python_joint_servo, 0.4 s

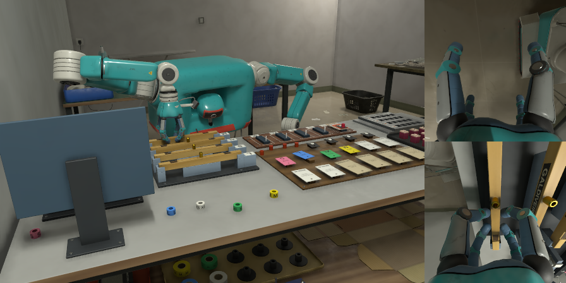R joints 104 86 -81 141 107 -82 132, 316 -268 875, 2 -2 -100, 55 -83 3, 28, tips 0 -20 122, 20 0 122, 0 21 122, -21 0 122. L joints -6 84 -51 134 -147 55 8, 147 398 545, 0 0 -100, 55 -83 0, 126, tips 0 73 123, 73 0 123, 0 -73 123, -73 0 123. Torso joints 284. Base. Camera 1358 -677 1241, -83 45 -33, 49 87 -4
right.servo_j([1.809, 1.503, -1.414, 2.467, 1.865, -1.435, 2.308])
right.gripper.move(0.028)
right.move_thumb(0.000, -0.020, 0.122)
right.move_index(0.020, 0.000, 0.122)
right.move_middle(0.000, 0.021, 0.122)
right.move_ring(-0.021, 0.000, 0.122)
left.servo_j([-0.113, 1.468, -0.895, 2.342, -2.573, 0.960, 0.134])
left.gripper.move(0.126)
left.move_thumb(0.000, 0.073, 0.123)
left.move_index(0.073, 0.000, 0.123)
left.move_middle(0.000, -0.073, 0.123)
left.move_ring(-0.073, 0.000, 0.123)
torso.move(0.284)
base.move(0.000, 0.000, 0.000)

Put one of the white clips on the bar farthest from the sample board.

right.servo_j([1.924, 1.546, -1.403, 2.399, 1.991, -1.532, 2.168])
right.gripper.move(0.057)
right.move_thumb(0.000, -0.035, 0.123)
right.move_index(0.036, 0.000, 0.123)
right.move_middle(0.000, 0.035, 0.123)
right.move_ring(-0.035, 0.000, 0.122)
left.servo_j([-0.112, 1.470, -0.894, 2.345, -2.573, 0.961, 0.135])
